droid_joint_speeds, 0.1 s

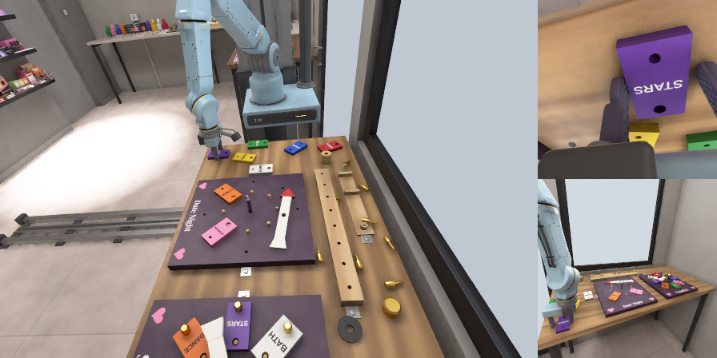R joints 26 43 -3 126 8 14 50, 415 -192 -7, 0 0 -100, -100 6 0, 54. Torso joints 510. Base. Camera 1169 35 471, -78 -6 -62, 1 99 -10

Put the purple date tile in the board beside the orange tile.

[0.00, 0.00, 0.00, 0.02, 0.01, -0.02, 0.00, 0.44, 0.000, 0.000, 0.000, 0.00]
